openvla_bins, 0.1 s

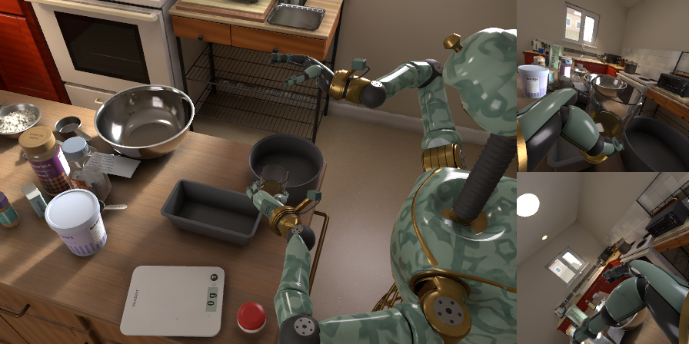R 49 -219 930, -97 11 -23, -24 -70 68, 81, tips 13 -10 103, 18 89 104, 3 90 105. L 32 42 1014, 22 -27 94, 94 30 -13, 48, tips 13 -10 105, 18 -70 106, 4 -72 105. Camera 947, 0 -68 -74

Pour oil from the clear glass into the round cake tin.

128 128 128 128 128 128 255 128 128 128 128 128 128 128 128 128 126 117 139 123 123 139 105 128 128 128 128 128 128 128 128 128
